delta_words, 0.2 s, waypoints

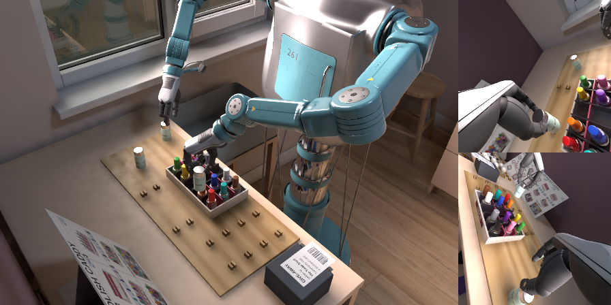R -182 803 1128, -2 100 -4, -34 -5 -94, 26, tips 15 18 124, 15 75 125, 6 44 74. L -72 749 818, -4 100 0, 99 5 13, 14, tips 15 -25 125, 15 -66 126, 6 -43 67. Base. Camera 922, 1 64 76, 100 -1 0

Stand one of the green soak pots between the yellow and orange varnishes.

R left 24 down 7 away 25 cw 2 close 1t500500500i500500500m500500500 L left 17 down 4 away 55 ccw 7 close 14t501491498i501509498m500500498 B500500500
